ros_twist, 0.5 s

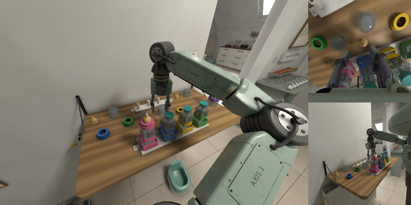R 621 112 99, 0 0 -100, 34 -94 0, 52. Base. Camera 241 26 406, 79 24 -57, 29 -96 0

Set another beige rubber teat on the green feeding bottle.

twist: {linear: {x: 0.028, y: -0.022, z: -0.056}, angular: {x: 0.00, y: 0.00, z: 0.39}}
gripper: {position: 0.052}
cmd_vel: {linear: {x: 0.000, y: 0.000}, angular: {z: 0.000}}
